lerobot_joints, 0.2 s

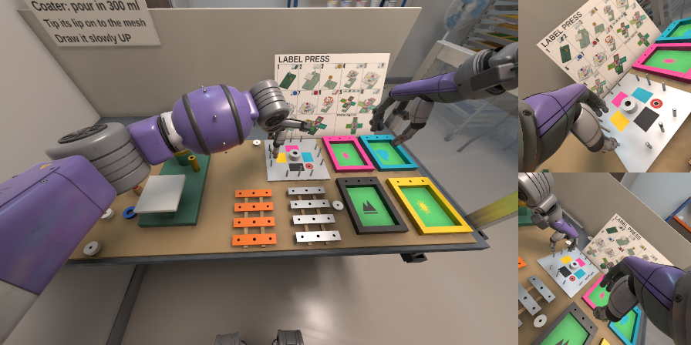R joints 69 65 -12 120 72 -91 21, 480 -302 228, -1 0 -100, 97 25 -1, 39, tips 15 20 124, 24 74 125, 6 73 125, -10 40 66. L joints 104 11 -80 83 45 -73 55, 593 -82 92, -1 0 -100, -95 31 1, 52, tips 15 -13 124, 24 -80 126, 6 -80 125, -10 -40 66. Torso joints 388. Base. Head -3 50. Camera 177 -3 463, 65 -3 -76, -4 -100 0
{"right_j1.pos": 68.6, "right_j2.pos": 65.0, "right_j3.pos": -12.2, "right_j4.pos": 119.9, "right_j5.pos": 71.5, "right_j6.pos": -90.8, "right_j7.pos": 20.5, "right_grip.pos": 41, "right_thumb_x.pos": 15.1, "right_thumb_y.pos": 19.6, "right_thumb_z.pos": 124.4, "right_index_x.pos": 23.5, "right_index_y.pos": 73.9, "right_index_z.pos": 125.1, "right_middle_x.pos": 6.0, "right_middle_y.pos": 73.4, "right_middle_z.pos": 125.3, "right_ring_x.pos": -10.0, "right_ring_y.pos": 40.1, "right_ring_z.pos": 66.1, "left_j1.pos": 104.1, "left_j2.pos": 11.2, "left_j3.pos": -80.0, "left_j4.pos": 83.2, "left_j5.pos": 44.6, "left_j6.pos": -72.8, "left_j7.pos": 55.3, "left_grip.pos": 54, "left_thumb_x.pos": 15.0, "left_thumb_y.pos": -13.3, "left_thumb_z.pos": 124.2, "left_index_x.pos": 23.6, "left_index_y.pos": -79.9, "left_index_z.pos": 125.5, "left_middle_x.pos": 5.9, "left_middle_y.pos": -80.4, "left_middle_z.pos": 125.1, "left_ring_x.pos": -10.4, "left_ring_y.pos": -39.9, "left_ring_z.pos": 65.7, "t1.pos": 388.2, "forward.pos": 0.0, "left.pos": 0.0, "turn_left.pos": 0.0, "pan.pos": -2.5, "tilt.pos": 49.7}

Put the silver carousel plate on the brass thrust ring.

{"right_j1.pos": 68.2, "right_j2.pos": 65.0, "right_j3.pos": -12.1, "right_j4.pos": 119.9, "right_j5.pos": 71.5, "right_j6.pos": -90.5, "right_j7.pos": 20.5, "right_grip.pos": 41, "right_thumb_x.pos": 15.2, "right_thumb_y.pos": 19.4, "right_thumb_z.pos": 124.4, "right_index_x.pos": 23.8, "right_index_y.pos": 73.2, "right_index_z.pos": 125.3, "right_middle_x.pos": 6.0, "right_middle_y.pos": 73.6, "right_middle_z.pos": 125.4, "right_ring_x.pos": -10.0, "right_ring_y.pos": 40.4, "right_ring_z.pos": 66.5, "left_j1.pos": 103.9, "left_j2.pos": 1.3, "left_j3.pos": -80.7, "left_j4.pos": 69.4, "left_j5.pos": 43.5, "left_j6.pos": -68.8, "left_j7.pos": 53.2, "left_grip.pos": 54, "left_thumb_x.pos": 15.1, "left_thumb_y.pos": -13.7, "left_thumb_z.pos": 124.2, "left_index_x.pos": 23.6, "left_index_y.pos": -80.0, "left_index_z.pos": 125.5, "left_middle_x.pos": 5.9, "left_middle_y.pos": -80.5, "left_middle_z.pos": 125.1, "left_ring_x.pos": -10.4, "left_ring_y.pos": -39.9, "left_ring_z.pos": 65.8, "t1.pos": 389.1, "forward.pos": -0.1, "left.pos": 0.0, "turn_left.pos": 0.0, "pan.pos": -2.6, "tilt.pos": 49.7}
